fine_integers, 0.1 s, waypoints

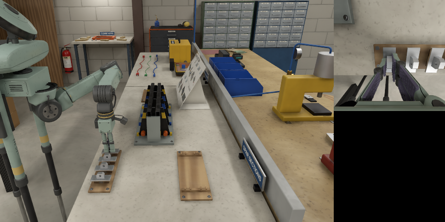R 543 -164 51, 1 0 -100, 0 -100 0, 11. Base. Camera 784 -1103 643, 1 91 -41, 100 -1 -1
54298,-16351,5114,31373,61,79,1113,0,0,0

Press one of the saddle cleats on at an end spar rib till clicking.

54278,-16345,5220,31423,-75,-31,0,5,-8,-4
